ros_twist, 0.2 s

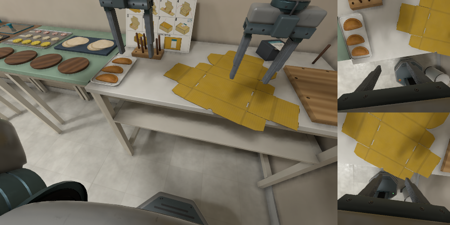R 510 -138 173, 0 0 -100, -3 -100 0, 82. L 529 223 200, 0 0 -100, -2 -100 0, 93. Base. Camera 128 20 409, 62 14 -77, 23 -97 0

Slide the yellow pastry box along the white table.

right_twist: {linear: {x: 0.063, y: -0.204, z: -0.160}, angular: {x: -0.01, y: 0.00, z: -0.48}}
right_gripper: {position: 0.059}
left_twist: {linear: {x: 0.147, y: -0.142, z: -0.127}, angular: {x: -0.01, y: 0.00, z: -0.30}}
left_gripper: {position: 0.082}
cmd_vel: {linear: {x: 0.000, y: 0.000}, angular: {z: 0.00}}
